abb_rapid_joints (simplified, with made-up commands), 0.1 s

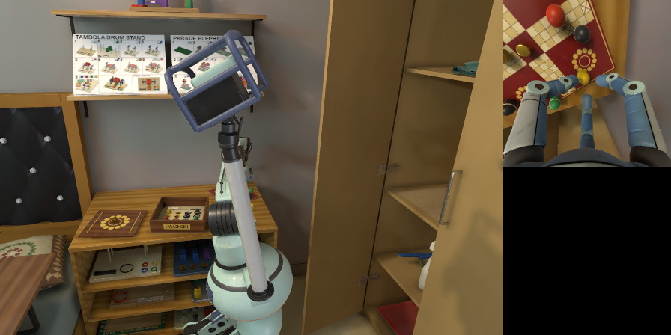R joints 105 71 35 13 64 23, -219 -741 53, -4 -22 -97, -65 -74 19, 32, tips 0 -24 146, 21 12 146, -21 12 146. Torso joints 169. Base. Camera 86 1085 858, -18 -91 -36, -98 19 1
MoveAbsJ [104.6,70.7,35.4,12.5,64.1,22.9], v10, fine, tool0;
g_MoveTo 31.9;
Set_thumb [0.0,-23.6,146.0];
Set_index [20.9,12.0,146.1];
Set_middle [-20.9,12.0,146.4];
Set_torso [169.5];
Set_base [0.0,0.0,0.0];

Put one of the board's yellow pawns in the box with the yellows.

MoveAbsJ [104.6,70.8,35.0,12.5,64.3,22.9], v20, fine, tool0;
g_MoveTo 32.1;
Set_thumb [0.0,-23.2,146.0];
Set_index [20.4,11.9,146.1];
Set_middle [-21.1,12.0,146.3];
Set_base [0.1,0.0,0.0];
